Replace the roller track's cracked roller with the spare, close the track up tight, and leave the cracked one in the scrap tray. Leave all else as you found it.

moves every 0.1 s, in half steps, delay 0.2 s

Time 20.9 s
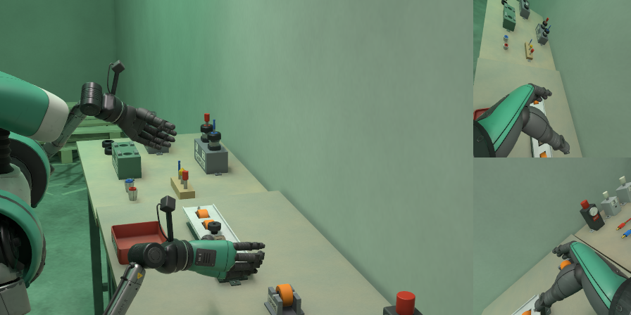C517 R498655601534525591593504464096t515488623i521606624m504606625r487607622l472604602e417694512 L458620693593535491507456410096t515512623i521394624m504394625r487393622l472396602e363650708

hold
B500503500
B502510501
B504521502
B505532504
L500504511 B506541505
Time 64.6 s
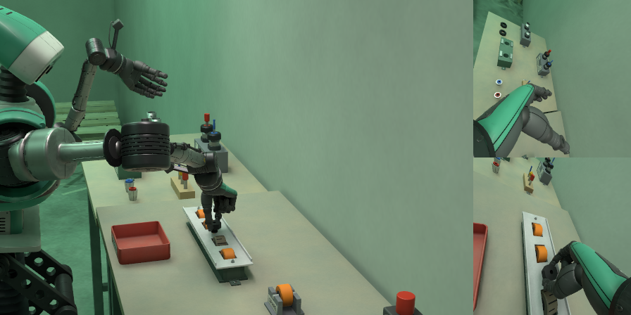C517 R485679687500600500526500597016t517525624i515568625m506545563r490543556l478541551e456604588 L445604776594535496513456411096t515512623i521394624m504394625r487393622l472396602e369651775

R504498500502408502500
R504500500502398504500
R504500502500392502500
R504500502500388502500
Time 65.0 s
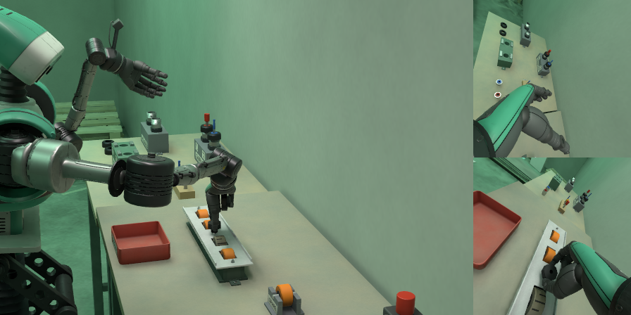C517 R485679686501600500466501594016t517525624i515568625m506545563r490543556l478541551e457620595 L445604776594535497513457411096t515512623i521394624m504394625r487393622l472396602e369651775

R502500502500386504500t497520494
R502500502500388502500e488490644
R502498504498388502500
R500498504498402502500
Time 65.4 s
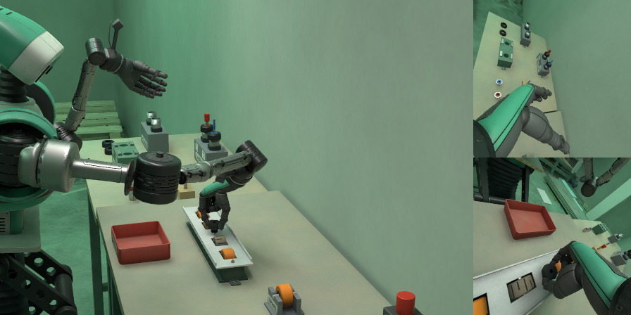C517 R486679686501600500408500540015t517526624i515569625m506545563r490543556l478541551e457621621 L446604776594535497513457411096t515512623i521394624m504394625r487393622l472396602e369651775

R498498504498424502500t497516495i503479494
R498498504498452500500t499508498i502490498
Rt501500500i500501500
Rt501499500
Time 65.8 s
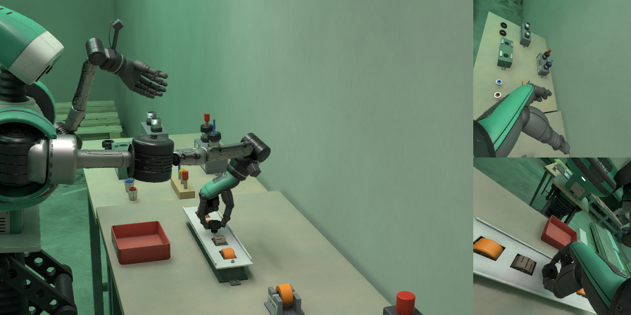C517 R486679686500600500403500477015t516528623i515570625m506545563r490543556l478541551e450620641 L446605776594535497513456411096t515512623i521394624m504394625r487393622l472396602e368651775

R498498502500500502500t500498500i499501500
Rt500498500i500501500
Rt500497500i500503500
Rt499494500i500504500m500499504r500499502l501498502
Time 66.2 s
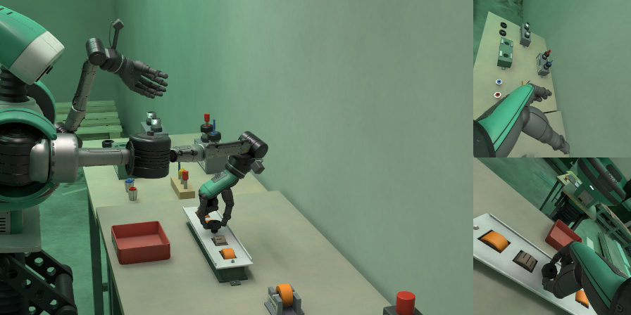C517 R486678687500600500404500472018t517526624i515573625m506545563r490543556l478541551e450620642 L446605776594535497513456411096t515512623i521394624m504394625r487393622l472396602e368651775

Rt499494501i500502500m500499507r500498506l501498505
Rt499495501m500499507r500499505l501498505
R498500500m500500506r500499503
R498500500500526500500t499499500m500500504r500498503l500500502
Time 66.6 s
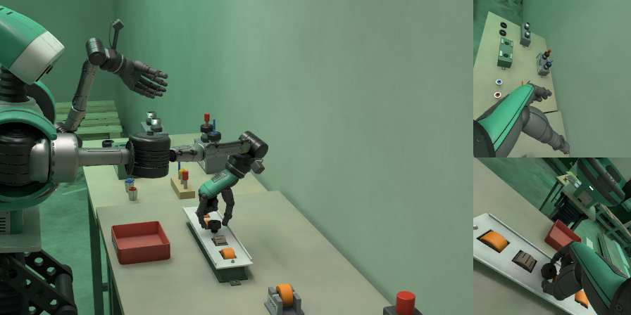C517 R486678687500600500404500472025t516520624i515576625m506543568r490541560l479539554e450620642 L446605776594535496513456411096t515512623i521394624m504394625r487393622l472396602e368651775

R500502500500568500500m500500503r500498503l500500502e533504424
R502500498500594500500r500499503
R502498496500602500500l500500502
R500498498502604500500e523508367
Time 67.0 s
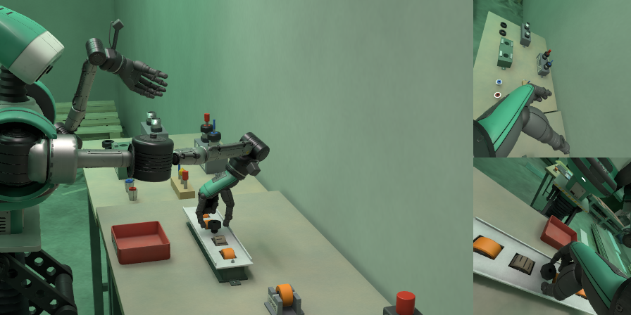C517 R486679687500600499400500503027t515518624i515576625m506543574r490539564l479539557e455621629 L446605776594535496513456411096t515512623i521394624m504394625r487393622l472396602e368651775

R500498500502606500500r500501501
R498498500502606502500r500501501
R498498498502604500500e492488387
R500498498502602500500
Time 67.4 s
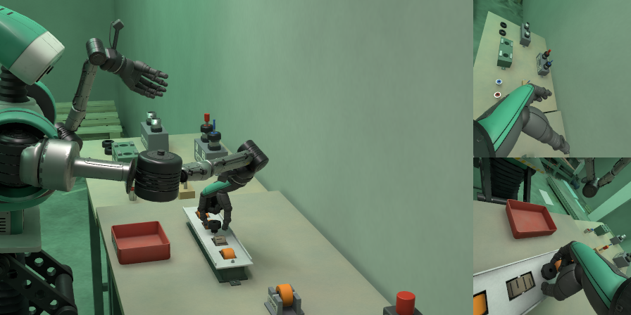C517 R486679687501600499429501571027t515518624i515576625m506543574r490540565l478539559e458622603 L446605776594535496513456411096t515512623i521394624m504394625r487393622l472396602e369651775

R500498500502598500500
R500498500502592500500
R500498500502584500500e492454465
R498498500502580500500e497462486
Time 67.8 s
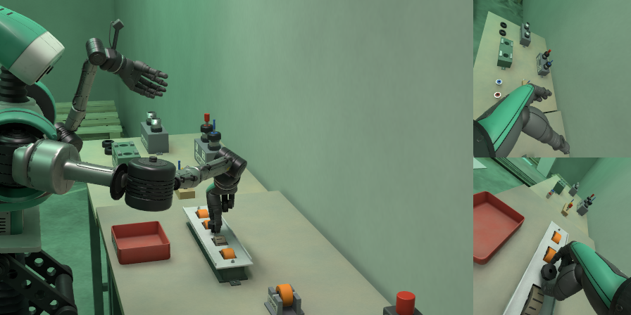C517 R486679687500600499495501600027t515518624i515576625m506543574r490540566l478539559e456616587 L446605776594535496513456411096t515512623i521394624m504394625r487393622l472396602e369651775

R498500500500578500500
R498500500500578500500
R502498502500582500500
R502498502500592500500
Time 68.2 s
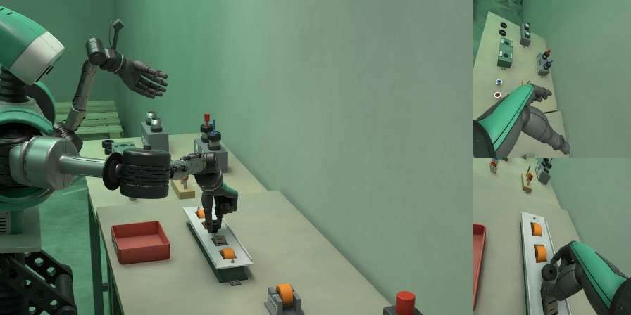C517 R485679686499600500550500586027t515518624i515576625m506543574r490540566l478539559e455611585 L446605776594535496513456411096t515512623i521394624m504394625r487393622l472396602e369651775

R500500502498600498500
R500498500498604498500
R500498500498604500500e512512583
R500498500498606500500
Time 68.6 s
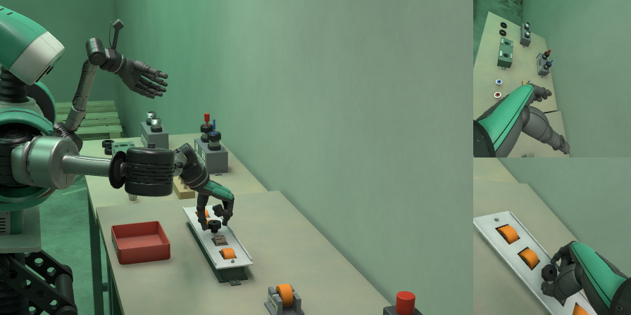C517 R485679687500600501593500536027t515518624i515576625m506543574r490540566l478539559e458613596 L446605776594535497513456411096t515512623i521394624m504394625r487393622l472396602e369651775

R498500500498600500500t500503500i500497500e503516594
R498502500498582500500t500509500i500491500
R498500500498558500500t500502500i500496500
R498500500498530500500t500507499i500493499m500500499r500500499
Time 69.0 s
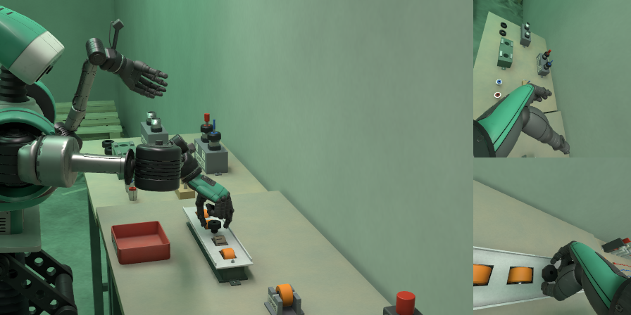C517 R486678687500600501594500465025t515519624i515574625m506543574r490540566l478539559e459617613 L446605776594535497513456411096t515512623i521394624m504394625r487393622l472396602e369651776

Rt501514497i501487497m500500497r500500497l501501498
Rt502522494i503479494
R500500500500500502500m500500497r500500497l501501497
Rt502521494i503480494m500500497r500500497
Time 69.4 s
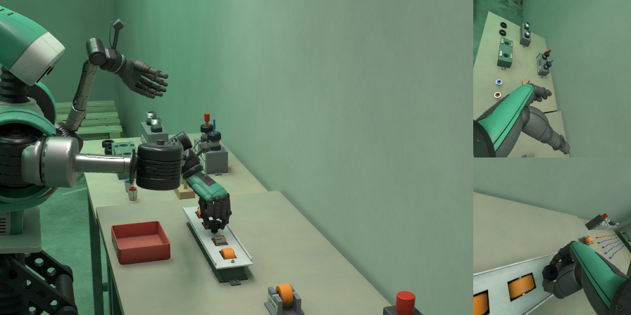C517 R486679687501600500585500447016t515525624i515568625m506543572r490540564l479540558e458618616 L446605776594535496513456411096t515512623i521394624m504394625r487393622l472396602e369651776

R500498500500500500500m500500497l500500498
R500500500500490500500m500500497r500500497l500500498
R502500500500454500500m500500497l500500498
R502500498500418500500e503476426
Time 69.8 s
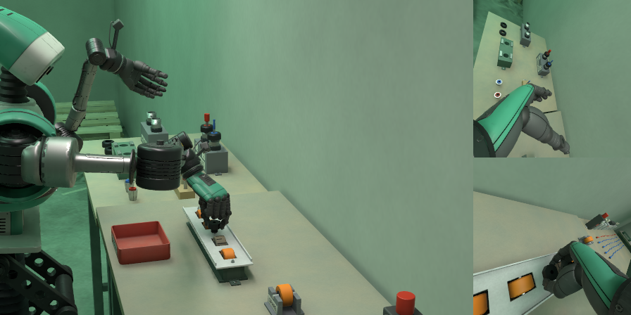C517 R486679687500600500585500448015t515526624i516568625m506543568r490540561l479540555e458618616 L446605776594535496513456411096t515512623i521394624m504394625r487393622l472396602e369651776

R502500498500400500500m500500497r500501498l500501498
R502500498500398500500
R502500498502398500500e490486413
R502500498502396502500m500501498r500501498l500501498
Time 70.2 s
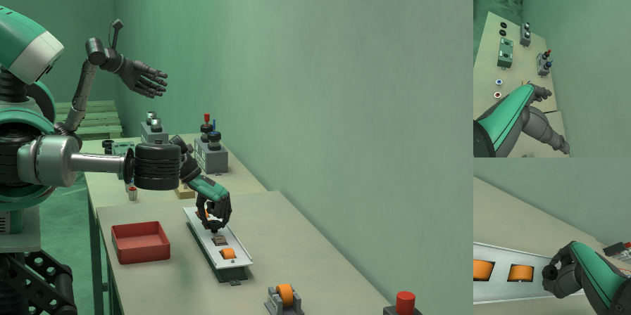C517 R485679687500600500600500504015t516525624i516568625m506543565r490541558l478541553e458614600 L445604776594534496513456411096t515512623i521394624m504394625r487393622l472396602e368651775

R502500500502396502500
R502502498502398500500e487480455
R502500498502410500500t500521494m500501500r499502499
R504500500502420500500
